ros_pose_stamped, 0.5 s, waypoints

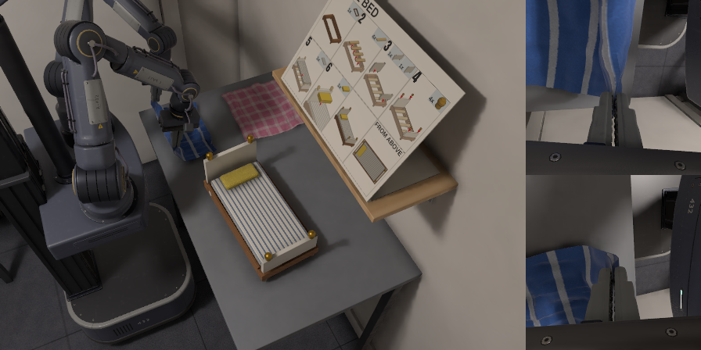R 295 -26 860, -26 0 -97, -97 -1 26, 2. L 293 186 859, -26 0 -97, -97 0 26, 3. Base. Camera 138 -1022 2019, 25 54 -81, 91 -40 1
right_pose: {position: {x: 0.2950, y: -0.0264, z: 0.8600}, orientation: {x: 0.704, y: -0.699, z: -0.091, w: 0.092}}
right_gripper: {position: 0.0023}
left_pose: {position: {x: 0.2935, y: 0.1864, z: 0.8589}, orientation: {x: 0.703, y: -0.700, z: -0.091, w: 0.093}}
left_gripper: {position: 0.0026}
base: {forward: 0.0000, left: 0.0000, turn_left: 0.000}

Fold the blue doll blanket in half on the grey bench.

right_pose: {position: {x: 0.3004, y: -0.0257, z: 0.8579}, orientation: {x: 0.703, y: -0.698, z: -0.096, w: 0.094}}
right_gripper: {position: 0.0000}
left_pose: {position: {x: 0.2991, y: 0.1863, z: 0.8573}, orientation: {x: 0.702, y: -0.699, z: -0.095, w: 0.096}}
left_gripper: {position: 0.0044}
base: {forward: 0.0000, left: -0.0001, turn_left: 0.000}
